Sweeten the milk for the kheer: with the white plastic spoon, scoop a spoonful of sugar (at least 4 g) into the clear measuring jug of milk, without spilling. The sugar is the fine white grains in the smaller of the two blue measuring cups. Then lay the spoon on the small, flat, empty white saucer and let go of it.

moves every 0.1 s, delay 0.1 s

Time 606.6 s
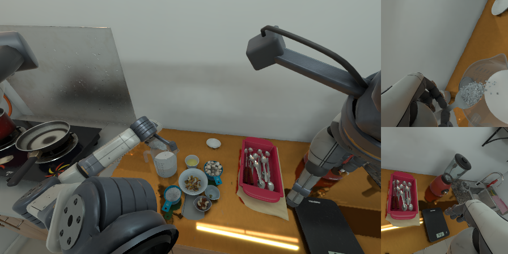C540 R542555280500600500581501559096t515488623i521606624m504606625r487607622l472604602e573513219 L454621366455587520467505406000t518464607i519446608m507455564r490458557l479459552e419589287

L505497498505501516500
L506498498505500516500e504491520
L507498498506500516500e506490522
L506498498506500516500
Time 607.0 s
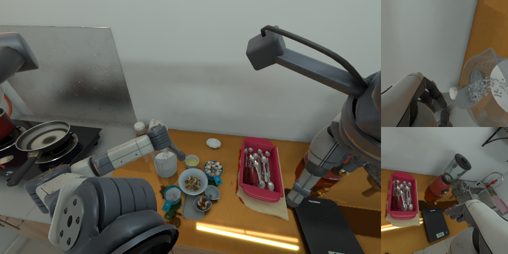C540 R542555280500600500581500559096t515488623i521606624m504606625r487607622l472604602e573513219 L456619366435571528466505406000t518464606i519446608m507455564r490458557l479459552e420586294

L505499498505500514500
L504499499503500510500
L502499499502500507500
hold
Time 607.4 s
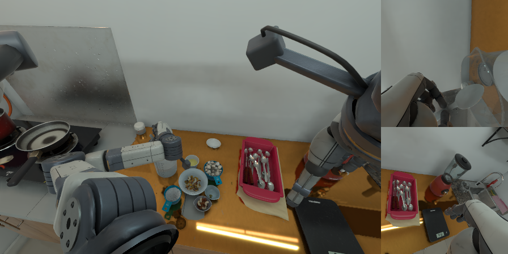C540 R542555280500600500581500559096t515488623i521606624m504606625r487607622l472604602e573513219 L457618365422553533464505407000t518464606i519446608m507455564r490458557l479459552e424583302

hold
hold
hold
hold
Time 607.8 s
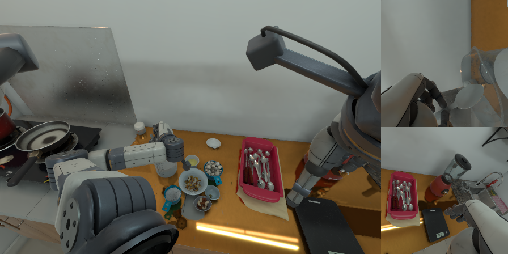C540 R542555280500600500581501559096t515488623i521606624m504606625r487607622l472604602e573513219 L458618365420551533464505407000t518464606i519446608m507455564r490458557l479459552e424583303

hold
hold
hold
hold
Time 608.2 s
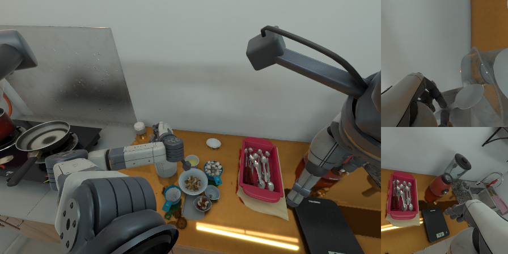C540 R542555280500600500581501559096t515488623i521606624m504606625r487607622l472604602e573513219 L458618365420551533464505407000t518464606i519446608m507455564r490458557l479459552e424583303

hold
hold
hold
hold
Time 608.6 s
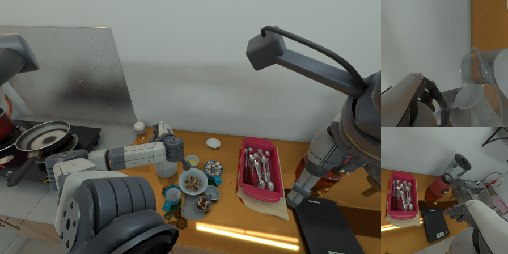C540 R542555280500600500581501559096t515488623i521606624m504606625r487607622l472604602e573513219 L458618365420551533464505407000t518464606i519446608m507455564r490458557l479459552e424583303

hold
hold
hold
L500491500
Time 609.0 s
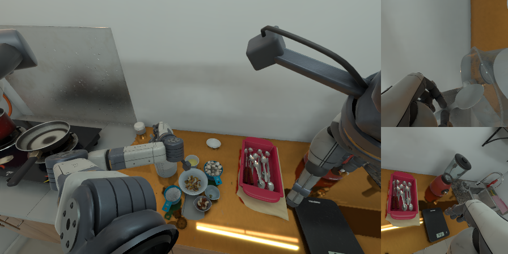C540 R542555280500600500581501559096t515488623i521606624m504606625r487607622l472604602e573513219 L458618365420551533464505407000t518464606i519446608m507455564r490458557l479459552e424583303

L502483501500500499500
L512482509497500494500
L524486517495500488500e514498518
L532494523495498484500e520497525
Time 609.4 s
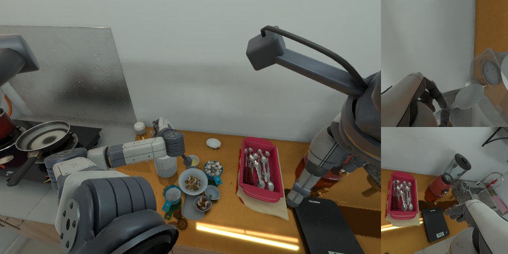C540 R542555280500600500581500559096t515488623i521606624m504606625r487607622l472604602e573513219 L460613366423554532464504407000t518464606i519446608m507455564r490458557l479459552e425583304

L535504525495496483500
L536512526496495483500
L538518526498495483500
L538524525498495483500
